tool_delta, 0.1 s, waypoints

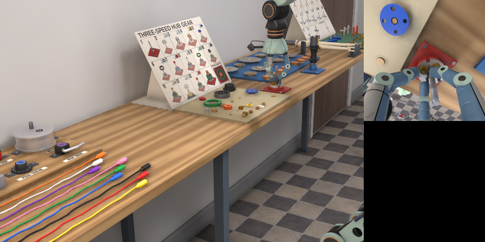R 333 491 1874, 0 100 0, 57 0 82, 20, tips 0 -18 147, 16 9 147, -16 9 147. Base. Camera 551, -1 33 94, 100 4 0

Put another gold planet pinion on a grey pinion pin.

R500496486500500500504t500497500i502502500m498501500 B500500500
